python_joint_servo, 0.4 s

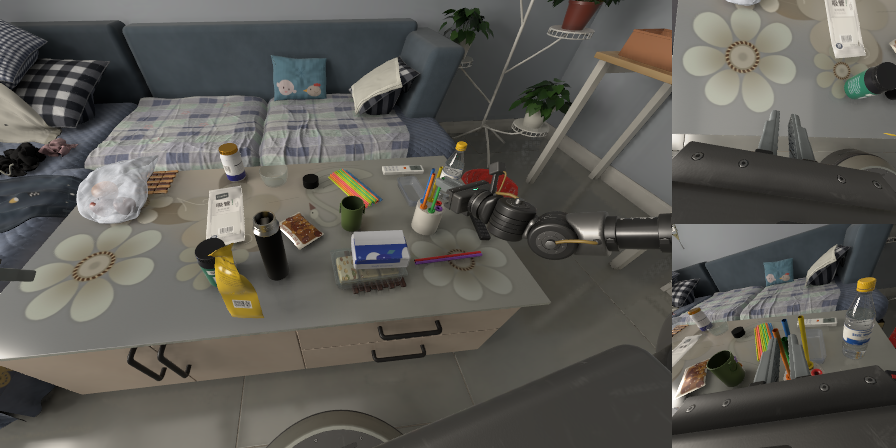R joints 84 78 -124 111 31 -26 -100, 602 -478 662, 98 7 -21, 7 -100 0, 13. L joints 112 70 -109 106 -60 -1 -74, 560 447 685, 47 -18 -87, -35 -94 0, 14. Torso joints 400. Base. Camera 127 -24 1098, 67 -21 -71, -30 -95 0
right.servo_j([1.474, 1.358, -2.165, 1.937, 0.535, -0.462, -1.744])
right.gripper.move(0.013)
left.servo_j([1.947, 1.225, -1.908, 1.856, -1.046, -0.015, -1.287])
left.gripper.move(0.014)
torso.move(0.400)
base.move(0.000, 0.000, 0.000)

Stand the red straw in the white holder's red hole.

right.servo_j([1.499, 1.452, -2.148, 2.036, 0.466, -0.491, -1.728])
left.servo_j([1.948, 1.226, -1.908, 1.857, -1.047, -0.015, -1.287])
